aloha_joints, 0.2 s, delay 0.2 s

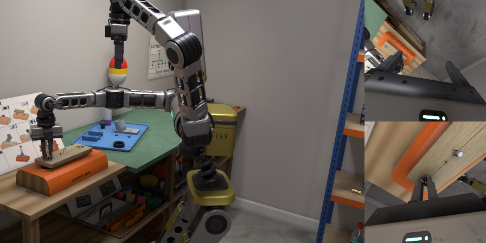R joints 91 -2 -87 37 -92 93 107, 579 -30 116, -1 -1 -100, -92 -38 1, 12. L joints 168 22 -124 74 155 -115 44, 307 146 515, 0 0 -100, 0 100 0, 110. Torso joints 406. Base. Camera 241 1430 696, -11 -95 -28, -99 10 7
[2.927, 0.382, -2.171, 1.284, 2.709, -2.013, 0.772, 1.00, 1.582, -0.031, -1.521, 0.653, -1.607, 1.628, 1.861, 0.11, 0.406, 0.000, 0.000, 0.000]

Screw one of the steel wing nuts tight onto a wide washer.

[2.924, 0.384, -2.173, 1.283, 2.706, -2.012, 0.768, 1.00, 1.580, -0.055, -1.514, 0.613, -1.606, 1.617, 2.717, 0.00, 0.406, 0.000, 0.000, 0.000]
